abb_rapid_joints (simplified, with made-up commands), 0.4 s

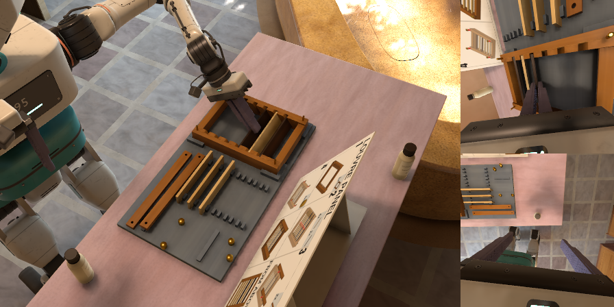R joints 151 29 -112 95 -38 99 -120, 349 -130 332, 0 0 -100, 0 -100 0, 128. L joints 117 99 -122 128 59 -62 -44, 444 442 42, 57 9 -82, -81 -13 -58, 6. Torso joints 240. Base. Camera 957 -227 1023, -41 45 -79, 77 64 -3
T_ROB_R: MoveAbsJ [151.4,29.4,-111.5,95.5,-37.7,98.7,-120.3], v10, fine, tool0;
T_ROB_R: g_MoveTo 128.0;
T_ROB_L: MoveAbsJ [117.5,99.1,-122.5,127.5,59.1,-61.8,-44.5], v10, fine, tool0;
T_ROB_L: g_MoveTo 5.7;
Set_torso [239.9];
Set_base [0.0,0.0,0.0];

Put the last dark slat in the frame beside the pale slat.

T_ROB_L: MoveAbsJ [117.5,99.1,-122.4,127.5,59.3,-61.8,-44.6], v10, fine, tool0;
T_ROB_L: g_MoveTo 20.7;
Set_base [-0.1,0.0,0.0];
